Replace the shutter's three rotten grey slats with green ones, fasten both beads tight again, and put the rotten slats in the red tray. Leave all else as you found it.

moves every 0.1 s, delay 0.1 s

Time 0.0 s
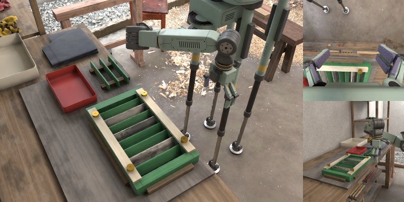C545 R564697458500600500556500417120e486658498

hold
B501503500
B505509500
B511518500
B516527499
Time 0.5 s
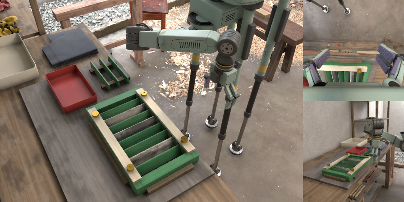C545 R564697455500600500556500417120e487658497

B518533499
B520536499
B520536499
B518532499
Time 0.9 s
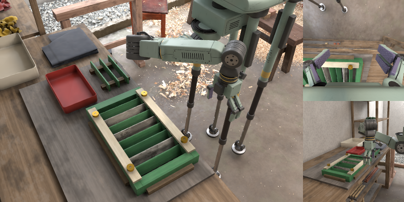C545 R566697438500600500556500417120e488658482

B515527500
B512521500
B507511500
hold
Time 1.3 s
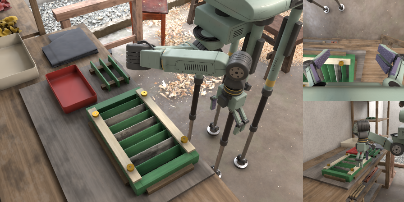C545 R566698426500600500556500417120e489658468

hold
hold
hold
hold
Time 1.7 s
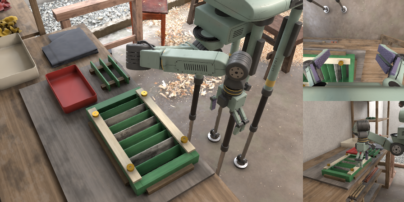C545 R566697426500600500556500417120e489658467

hold
R496501500500513500460
R492503499500527500460
R488504499500540500460
R485505499500549500460
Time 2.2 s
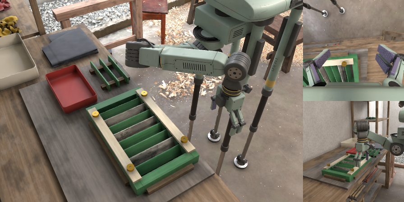C545 R565698426500600500539500408117e488656470

R484505498500554500460e493493518
R484505498500554500460e493502512
R484506498500555500460e492506510
R484506499500554500460e493501513
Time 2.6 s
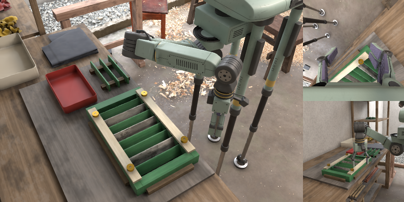C545 R558700425500600500463500407084e485652477

R484505499500553500464e493502512
R484505499500554500500e495500512
R484506498500555500500e494503511
R484506499500555501500e496500511
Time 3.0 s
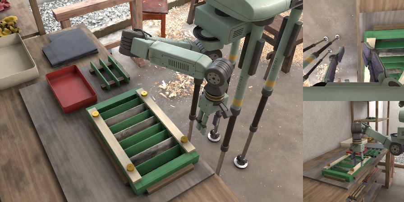C545 R551703424500600500408500461047e482653482

R484505499500554501500e495503510
R484505498500554500500e496501511
R484506498500555500500e495503510
R484505499500555500500e496501510
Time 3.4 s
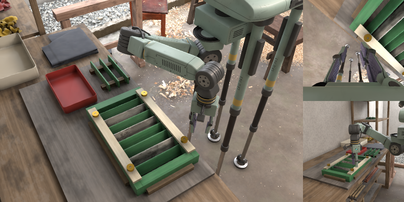C545 R544705424500600500409500540039e480654487

R484505499500556500500e495505509
R484505498500554501500e497502508
R484506498500554501500e496505508
R485505499500552500500e498499510
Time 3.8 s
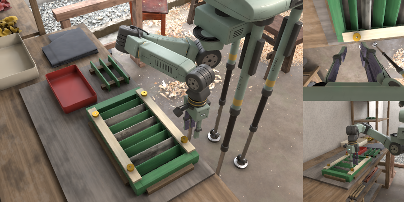C545 R537707423500600500467500594039e478655491

R488504499500541500500e500493510
R492503499500529500500
R496502500500515500500
hold
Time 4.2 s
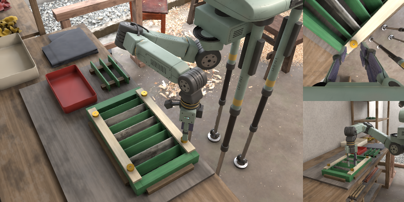C545 R532709422500600500528500596039e478653495

R500500500
hold
hold
hold
R500507500
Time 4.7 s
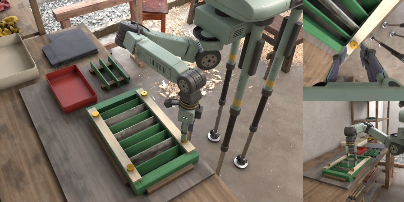C545 R532709422500600500532500595039e478653495

R500514501
R500516501
R500513500
R500513500
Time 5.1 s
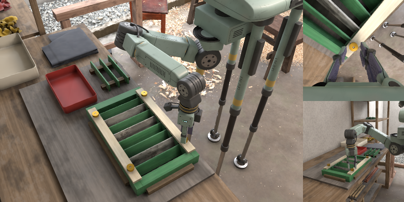C545 R532715423500600500532500595039e478654495

R500513500500500501462
R500509500500503501500
R500503500500501500500
R500500500500479499500
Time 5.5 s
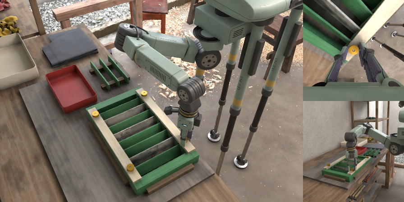C545 R532719423499600500534500594030e477656494

R500499500499454500500e493521497
R501499500499442500500
R501500500500439500500
R501500500500438500500
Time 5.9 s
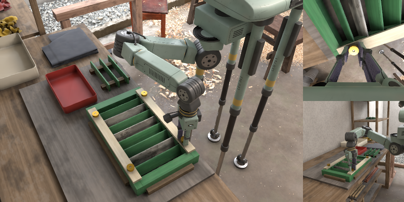C545 R531719423500600500470500595026e475662494

R501500500500439500500e496523494
R501500500500440500500
R501499500501440500500e499509496
R500499499501439500500e500501498
